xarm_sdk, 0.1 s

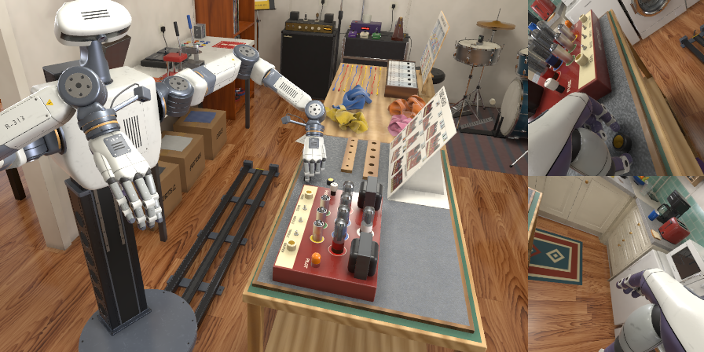R 524 -167 335, 0 0 -100, 100 0 0, 96, tips 15 -12 123, 21 106 124, 4 106 125, -13 107 122, -28 104 102. L 353 547 31, -1 1 -100, -65 76 1, 20, tips 15 -22 124, 16 -71 125, 7 -44 74, -10 -40 66, -22 -39 59. Base. Camera 1146 -461 788, -61 61 -51, 70 71 2
right.set_servo_cartesian([523.5, -166.6, 335.2, -180.0, 0.0, 90.0])
right.set_gripper_position(850)
right.move_thumb(14.9, -12.0, 123.1)
right.move_index(21.1, 105.6, 124.2)
right.move_middle(4.0, 106.3, 125.3)
right.move_ring(-12.5, 106.7, 121.6)
right.move_little(-28.1, 104.4, 102.2)
left.set_servo_cartesian([352.6, 547.1, 30.8, 179.4, 0.1, -139.4])
left.set_gripper_position(180)
left.move_thumb(15.1, -22.1, 124.2)
left.move_index(15.5, -71.3, 125.5)
left.move_middle(6.6, -43.6, 74.0)
left.move_ring(-9.8, -40.5, 66.4)
left.move_little(-21.7, -39.1, 59.5)
base.move(0.0, 0.0, 0.0)

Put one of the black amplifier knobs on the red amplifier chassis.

right.set_servo_cartesian([523.6, -166.6, 335.1, -180.0, 0.0, 90.0])
left.set_servo_cartesian([352.8, 547.0, 30.7, 179.4, 0.1, -139.4])
left.set_gripper_position(115)
left.move_thumb(15.1, -27.1, 124.2)
left.move_index(15.5, -66.3, 125.5)
left.move_middle(6.6, -43.6, 73.6)
left.move_ring(-9.8, -40.5, 66.0)
left.move_little(-21.2, -39.0, 59.1)
base.move(0.0, 0.1, 0.0)
